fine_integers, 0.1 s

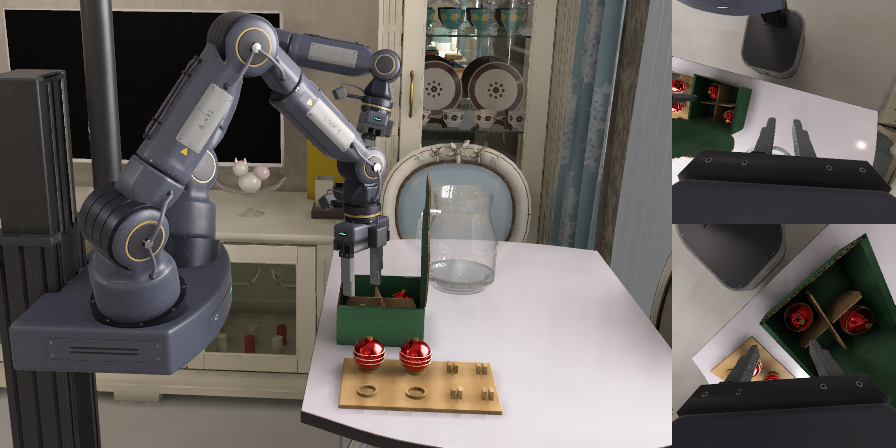R 433 7 869, 3 -5 -100, 58 81 -2, 72. L 421 347 1012, -21 -22 -95, -17 97 -18, 24. Base. Camera 451 -1414 1413, -5 96 -29, 100 5 1
43311,703,86946,9426,29488,-582,7214,42074,34655,101181,2163,-28873,2984,2366,0,0,0

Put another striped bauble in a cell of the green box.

43420,-2171,86877,6997,29815,-1214,7214,42095,34668,101169,2163,-28875,2984,2366,3,0,0
